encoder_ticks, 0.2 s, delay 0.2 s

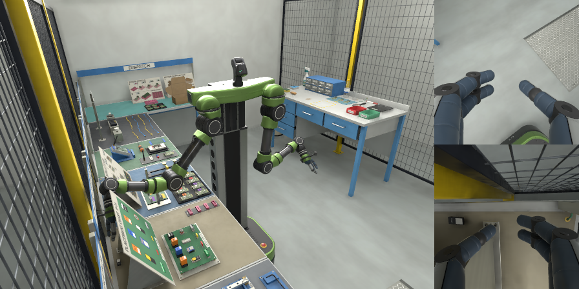R joints 80 40 73 47 -93 103, 286 -849 926, 16 -19 -97, -99 -7 -15, 30, tips 0 -24 145, 12 23 146, -12 23 146. L joints 99 -17 123 52 -108 44, 169 552 809, 33 51 -79, 78 -62 -6, 35, tips 0 26 146, 12 -25 147, -12 -25 146. Torso joints 556. Base. Camera 1425 -790 1866, -82 37 -43, 43 90 -5
2963,2499,2884,2583,992,3222,30,0,-24,145,12,23,146,-12,23,146,3176,1858,3452,2641,818,2552,35,0,26,146,12,-25,147,-12,-25,146,556,0,0,2048

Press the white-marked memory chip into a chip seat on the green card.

2962,2496,2883,2600,1009,3216,30,0,-24,146,12,23,147,-12,23,147,3176,1857,3452,2641,818,2552,35,0,26,145,12,-26,146,-12,-25,146,556,0,0,2048
